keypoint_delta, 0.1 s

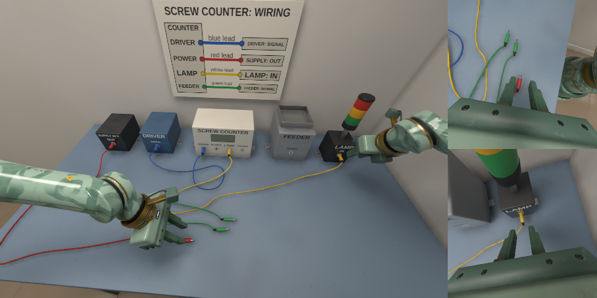R 431 442 403, 3 87 49, 100 1 -7, 26. L -111 487 172, 50 87 -1, -1 0 -100, 27. Base. Head 4 46. Camera 559, 0 72 69, 100 0 0

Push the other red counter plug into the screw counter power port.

R500500500 L500500500500501501500501501 B500500500
